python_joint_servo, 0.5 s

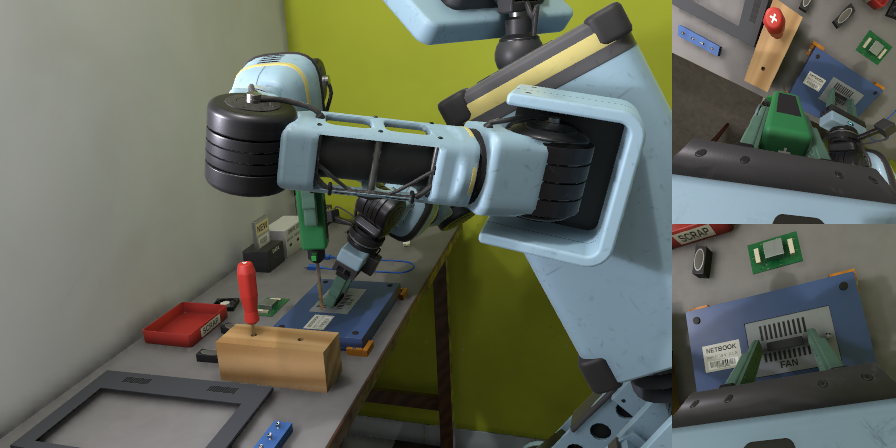R joints 74 23 -70 118 25 -101 -107, 471 -66 46, 50 0 -87, 2 -100 1, 63. L joints 129 32 -85 113 -76 98 98, 425 109 259, 0 1 -100, 27 -96 -1, 42. Torso joints 407. Base. Camera 7 1003 520, 38 -89 -27, -93 -37 -9
right.servo_j([1.293, 0.409, -1.220, 2.065, 0.433, -1.764, -1.861])
right.gripper.move(0.063)
left.servo_j([2.247, 0.560, -1.476, 1.966, -1.322, 1.703, 1.708])
left.gripper.move(0.042)
torso.move(0.407)
base.move(0.000, 0.000, 0.000)

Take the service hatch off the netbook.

right.servo_j([1.291, 0.409, -1.223, 2.059, 0.430, -1.757, -1.863])
right.gripper.move(0.023)
left.servo_j([2.248, 0.559, -1.475, 1.966, -1.320, 1.705, 1.708])
left.gripper.move(0.032)
